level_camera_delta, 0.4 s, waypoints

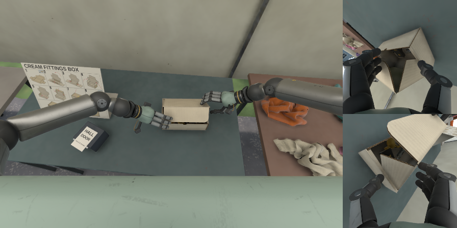R 195 673 432, -74 67 12, -61 -73 31, 73, tips 0 -46 145, 23 48 146, 0 44 146, -23 45 147. L -48 681 364, 67 72 17, -63 43 65, 84, tips 0 51 144, 23 -49 146, 0 -51 147, -23 -51 146. Base. Head 0 60. Camera 1613, 0 87 50, 100 0 0

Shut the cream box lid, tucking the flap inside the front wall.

R502508501505500511507t500496500i500500501m500505500r500504500 L499508500494504489499t500501501i500499500m500502500r500501500 B500500500
